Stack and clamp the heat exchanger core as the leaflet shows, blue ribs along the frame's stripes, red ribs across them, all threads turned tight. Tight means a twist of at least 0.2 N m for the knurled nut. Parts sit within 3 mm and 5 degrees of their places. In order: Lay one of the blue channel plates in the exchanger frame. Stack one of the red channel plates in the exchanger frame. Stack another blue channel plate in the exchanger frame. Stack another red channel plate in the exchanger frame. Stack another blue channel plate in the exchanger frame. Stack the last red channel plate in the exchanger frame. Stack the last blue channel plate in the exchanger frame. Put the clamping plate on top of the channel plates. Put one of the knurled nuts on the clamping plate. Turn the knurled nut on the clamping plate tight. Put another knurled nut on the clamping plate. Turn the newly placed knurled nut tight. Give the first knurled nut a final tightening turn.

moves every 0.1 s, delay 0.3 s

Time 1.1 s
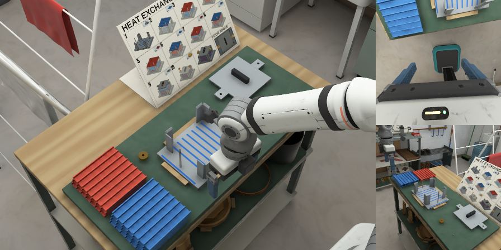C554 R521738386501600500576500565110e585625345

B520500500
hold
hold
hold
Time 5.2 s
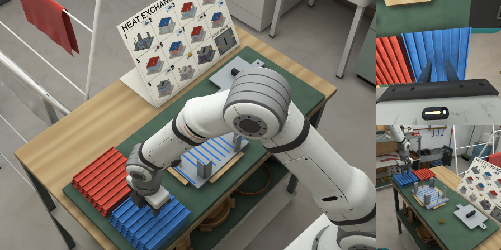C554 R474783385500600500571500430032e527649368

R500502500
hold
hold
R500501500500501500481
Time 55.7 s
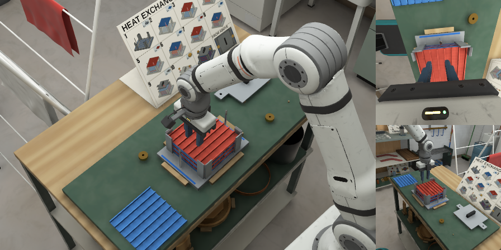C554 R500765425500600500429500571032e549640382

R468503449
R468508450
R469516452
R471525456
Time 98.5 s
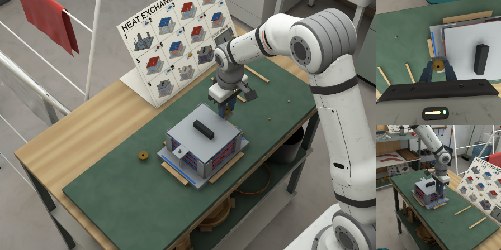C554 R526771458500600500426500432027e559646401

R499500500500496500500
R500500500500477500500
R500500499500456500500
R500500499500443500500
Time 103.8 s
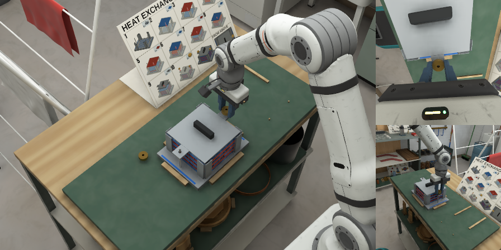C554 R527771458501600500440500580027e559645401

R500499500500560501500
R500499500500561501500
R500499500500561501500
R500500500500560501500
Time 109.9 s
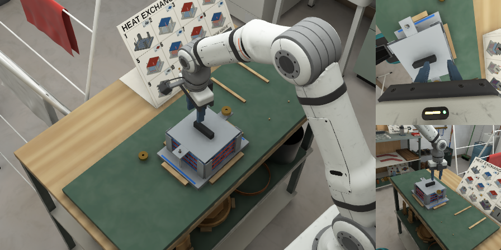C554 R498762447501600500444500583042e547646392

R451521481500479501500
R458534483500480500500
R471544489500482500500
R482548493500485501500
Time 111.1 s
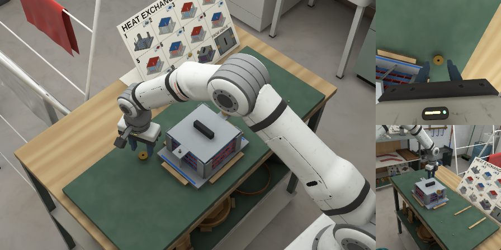C554 R465787434500600500408500539042e523667394

R500509500
R500514500
R500515500
R500515500
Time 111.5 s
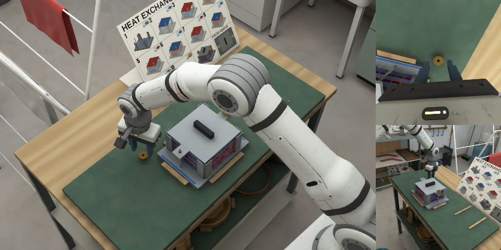C554 R465787434500600500408500539042e523667394

R500512500
R500507500
hold
hold
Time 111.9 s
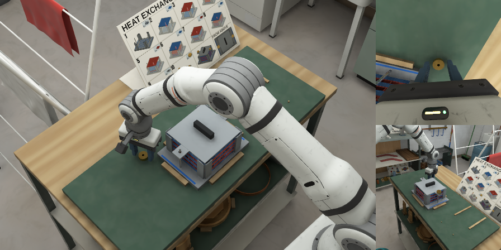C554 R465793434500600500408500539042e521670395

hold
R500499500500500500472
hold
hold
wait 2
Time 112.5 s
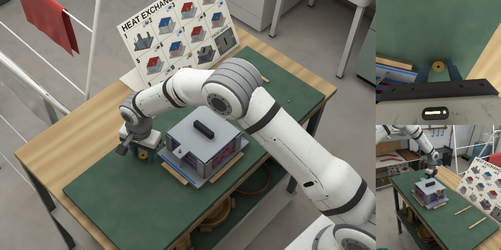C554 R465794434500600500408500539042e521671395

hold
R500496500
R500489500
R501481500
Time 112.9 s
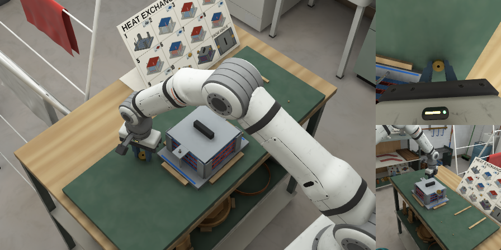C554 R465794434500600500408500539027e521671395

R501475500500499500500
R501471500500495500500
R501471499500490500500
R503471498500485500500
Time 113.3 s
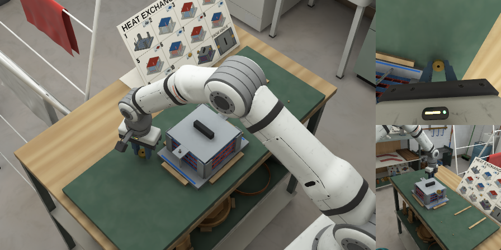C554 R465788434500600500408500539027e523668394

R505471498500481499500
R507472498500479499500
R509473497500479500500
R513475495500479500500
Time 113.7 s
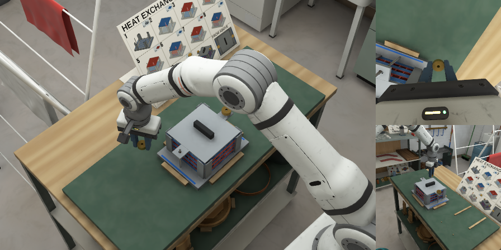C554 R466777434500600500402500521027e527661391

R517478493500479500500
R521484492500479500500
R524489491500479500500
R526494491500479499500
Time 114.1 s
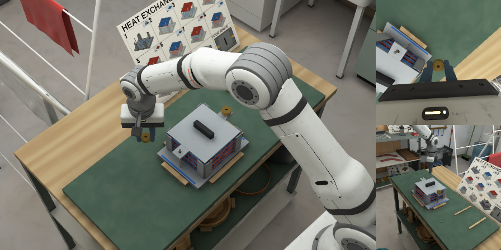C554 R470768432500600500400500495027e531655389

R527498490500479499500
R527501490500479499500
R527501490500479500500
R525500491500482500500
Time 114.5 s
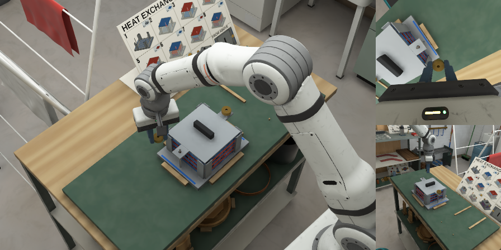C554 R480764429500600500406500466027e538648385

R521500492500486500500
R515501495500491500500
hold
R502500499
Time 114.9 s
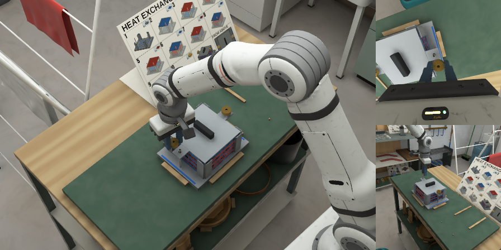C554 R491764424500600500420500440027e545642382

hold
hold
R501503500
R501507500
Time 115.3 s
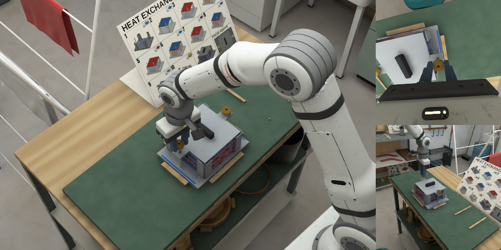C554 R493764424500600500422500437027e546641382

R501510499
R500510499
R500510499
R500509500
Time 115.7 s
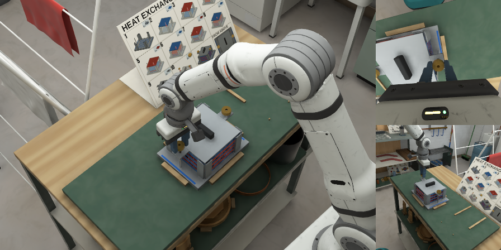C554 R493767424500600500422500438027e545642383

R500506500
hold
hold
R499502500499523500500
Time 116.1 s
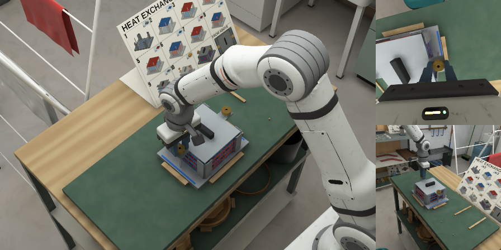C554 R493770424500600500422500437027e544643384

R499502500499546500500
R499502500500559500500
R499502500500560501500
R499502500500561501500
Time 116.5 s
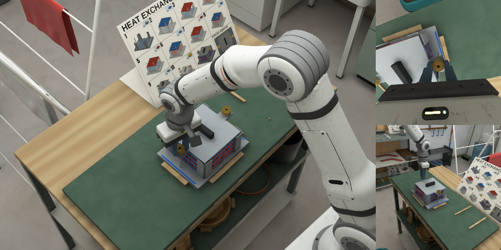C554 R493770424500600500412500453027e544643384

R499502500499561501500
R499502500499561501500
R499502500500561501500
R500501500500561500500
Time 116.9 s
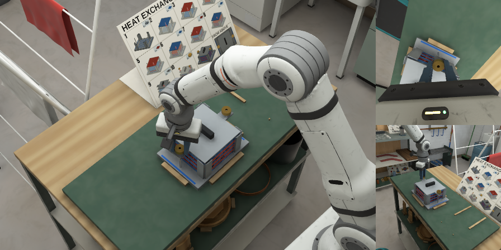C554 R493770424500600500406500533027e544643384

R500501500500561500500
R500501500499561501500
R500501500499561501500
R500501500500560501500
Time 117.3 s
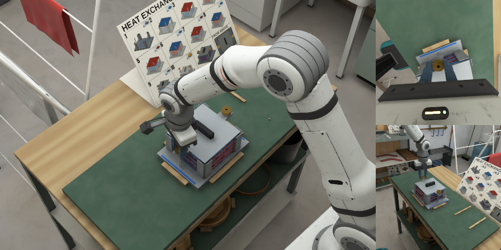C554 R493770424501600500471500596027e544643384

R500501500500560500500
R500501500499560500500
R500501499499560500500
R500501499499560501500
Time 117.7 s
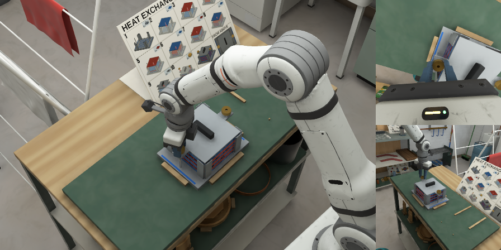C554 R493770424500600500542500591027e544643384

R500501499500560501500
R499500499499561501500
R499500499499560501500
R499500500499560501500
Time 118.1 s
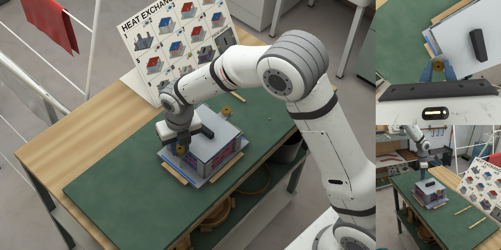C554 R493770424500600500598500519027e544643384

R499500500500560501500
R499500500500560501500
R499500500500560501500
R499500500500560501500
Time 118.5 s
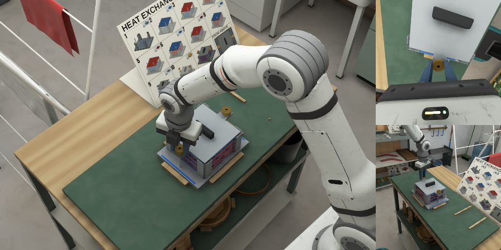C554 R493770424500600500586500449027e543644384

R499500500500560501500
R499500500500560501500
R499500500500557501500
R499500500500538501500
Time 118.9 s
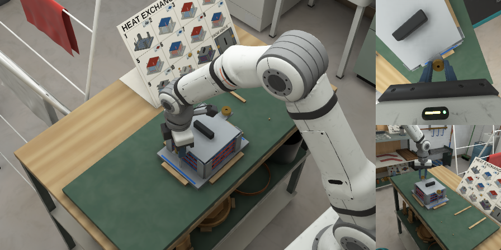C554 R493770424501600500510500401027e543644384

hold
hold
hold
R499500500500500500510
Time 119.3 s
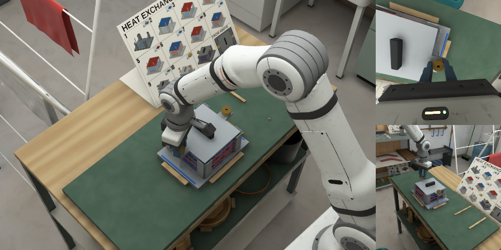C554 R493770424500600500457500410027e543644384

hold
hold
hold
R501499500500487500500
R501499500500465500500
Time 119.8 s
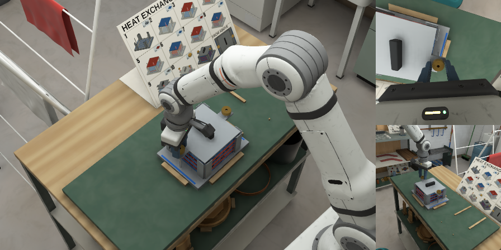C554 R493770424501600500457500410037e543644384

R500500500500447500500
R500500500500441500500
R500500499500440500500
R500500499500440500500
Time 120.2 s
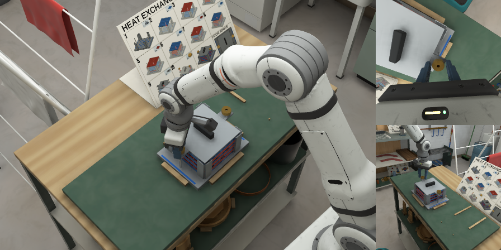C554 R493770424500600500496500400037e543644384

R500500500500440500500
R500500500500440500500
R501500500501440500500
R501499500501440500500
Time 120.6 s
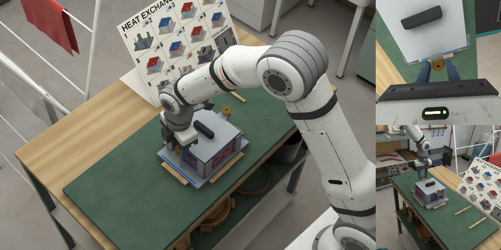C554 R493770423500600500564500423037e543644384

R500499500500440500500
R500500500500440499500
R500501500500440499500
R500500499500440500500
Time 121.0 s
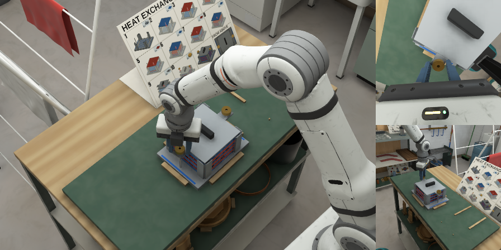C554 R493770424500600500600500505037e544643384

R500499500500440500500
R500499500501440500500
R500500500501440500500
R500500500500440500500
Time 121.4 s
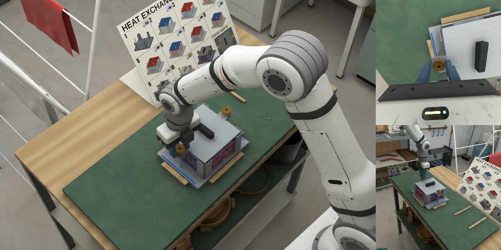C554 R493770423500600499571500570037e543644384

R501500500500440499500
R500500500501440499500
R500500500501440500500
R500500500500440500500
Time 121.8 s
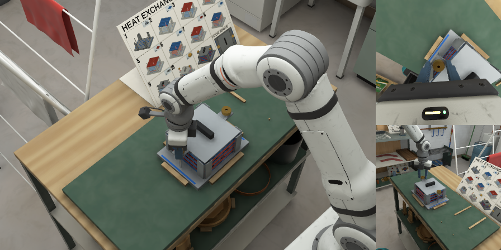C554 R493770424500600499496501600037e544644384

R501500500500440500500
R500500500500440500500
R500499500501440500500
R500499500501440500500
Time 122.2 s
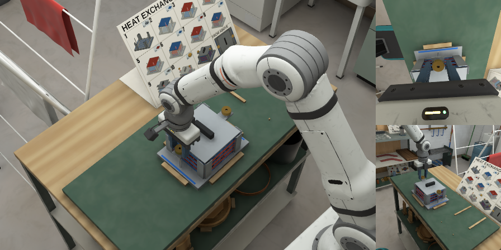C554 R493770424500600500423500564037e543644384

R500500500500440500500
R500500500500440499500
R500500500500453500500
R500500499500475500500
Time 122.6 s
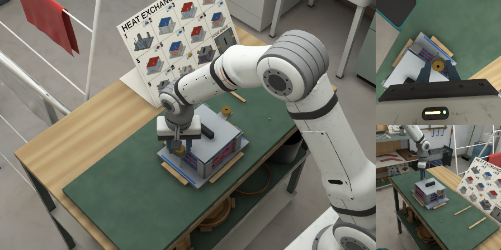C554 R493770424500600500401500486037e544643384

R500500500500492500500
R500500500
hold
R501499500500501500477
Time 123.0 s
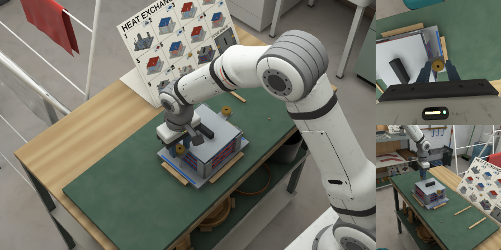C554 R493770423500600500422500437037e543644384

hold
R500500500
hold
hold
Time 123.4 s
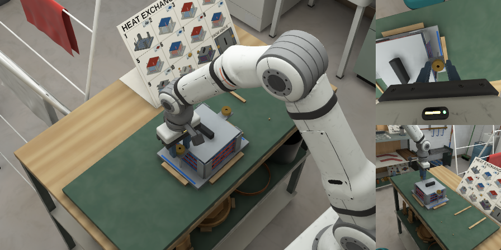C554 R493770424500600500422500437036e543644384

hold
R500500499500504500500
R500500499500523501500
R500500499500544501500
R500500499500557500500
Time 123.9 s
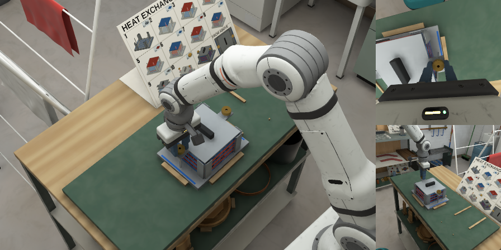C554 R493770424501600500421500439027e543644384

R500500499499560500500
R499500499499560500500
R499500499499560501500
R499500499500560501500
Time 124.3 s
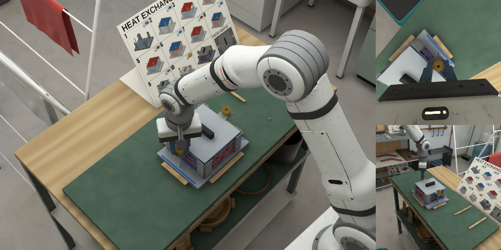C554 R493770424500600500400500503027e544643384

R499500499500561501500
R499500500500561501500
R499500500499560501500
R499500500499560501500
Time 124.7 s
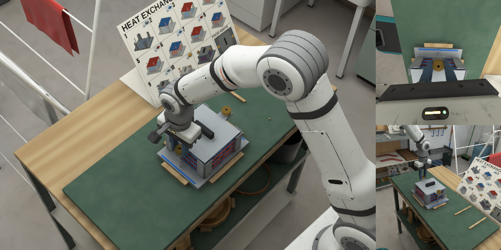C554 R493770424500600500427500569027e543644384

R499500500500560501500
R499500500500560500500
R499500500500560500500
R499500500500560501500
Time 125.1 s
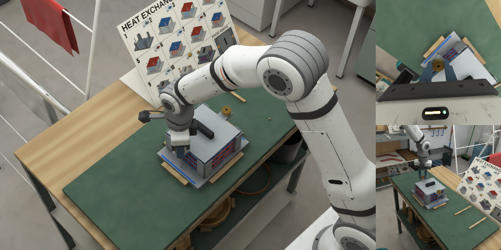C554 R493770424500600500513500599027e543644384

R499500500500560501500
R499500500500560501500
R499500500499560501500
R499500500499560501500
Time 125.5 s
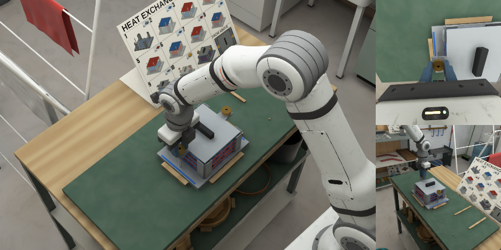C554 R493770424500600500575499566027e543644384

R499500500500560501500
R499500500500561501500
R499500500500561501500
R499500500500560501500
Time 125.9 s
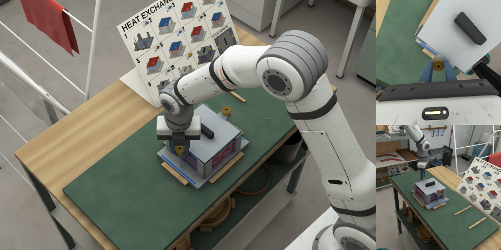C554 R493770424501600500598499478027e543644384

R499500500500560501500
R499500500500560501500
R499500500500560501500
R499500500500560501500
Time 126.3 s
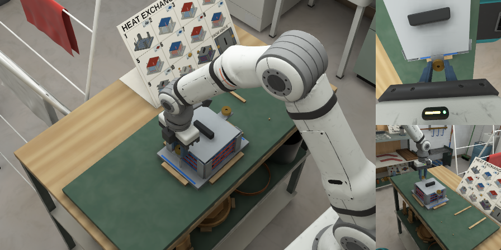C554 R493770424501600500558499419027e543644384

R499500500500556501500
R500500500500537501500
R500500500500516500500
hold
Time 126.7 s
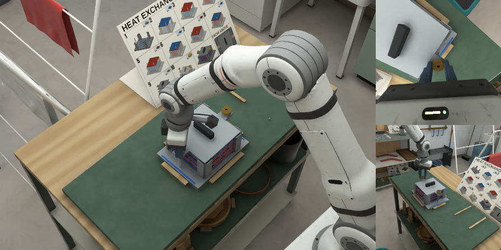C554 R493770424501600500479500402027e543644384

hold
R500500500500500500510
hold
hold
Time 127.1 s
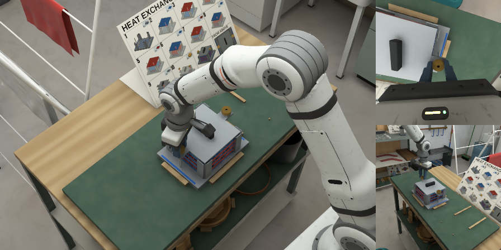C554 R493770424500600500457500410027e543644384

hold
R500500499500496500500
R500500499501477500500
R500500500501455500500
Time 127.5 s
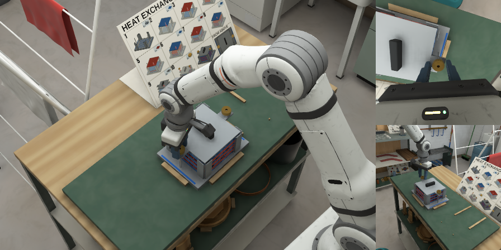C554 R493770424500600500457500410037e543644384

R500499500500443500500
R500499500500440500500
R500500500500440500500
R500500500500440500500
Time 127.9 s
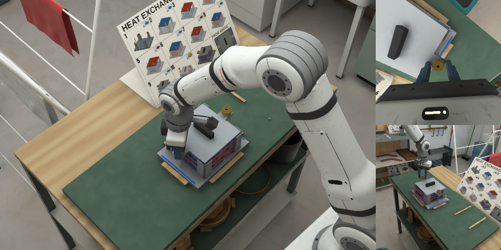C554 R493770424500600500496500400037e543644384

R500500500500440499500
R500500500500440499500
R500500500500440500500
R500500500500440500500
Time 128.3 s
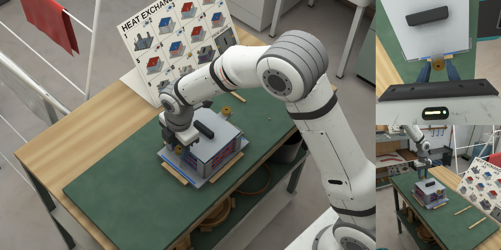C554 R493770424500600500571500430037e543644384

R501499500501440500500
R500500500501440500500
R500500500500440500500
R500500500500440499500
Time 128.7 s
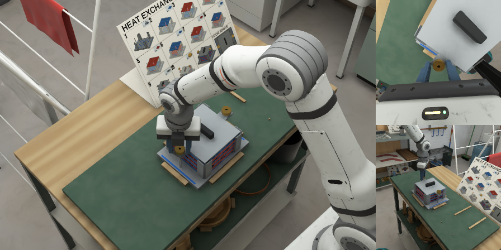C554 R493770424500600500600500505037e543644384

R500500500500440499500
R500499499500440500500
R501500500500440500500
R501500500501440500500
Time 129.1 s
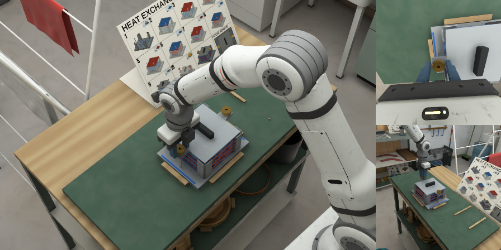C554 R493770424500600500563500577037e543644384

R500500500501440500500
R500499500500440500500
R500499500500440500500
R500500500501440500500
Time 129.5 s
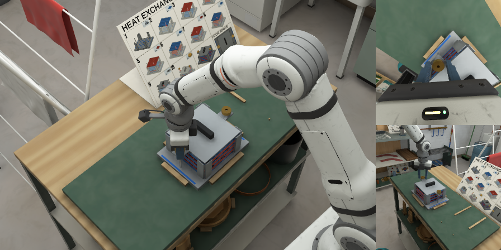C554 R493770424500600500485500599037e543644384

R500500499501440500500
R500500500501440499500
R500500500500440499500
R500500500500440500500
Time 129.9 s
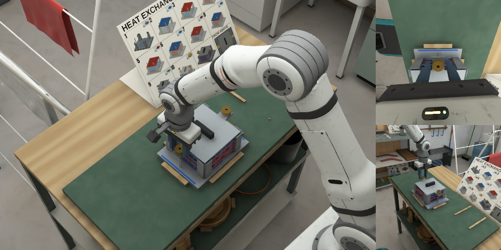C554 R493770424500600500412500547037e543644384

R500500500500440500500
R501499500501444500500
R500500500500463500500
R500500500500484500500
